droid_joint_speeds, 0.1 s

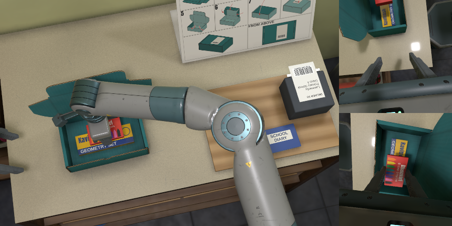R joints 105 0 -108 73 -70 79 -24, 644 84 101, -1 -1 -100, 100 3 -1, 57. L joints 107 56 -107 93 -65 75 -56, 626 326 129, 1 -34 -94, -100 -2 0, 83. Torso joints 585. Base. Camera 255 -6 1324, 31 -7 -95, -22 -97 0

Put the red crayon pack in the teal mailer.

[-0.20, -0.04, -0.09, -0.01, -0.16, -0.16, 0.05, 0.65, 0.00, 0.01, 0.00, 0.01, 0.00, 0.00, 0.00, 0.35, 0.001, 0.000, 0.000, 0.00]
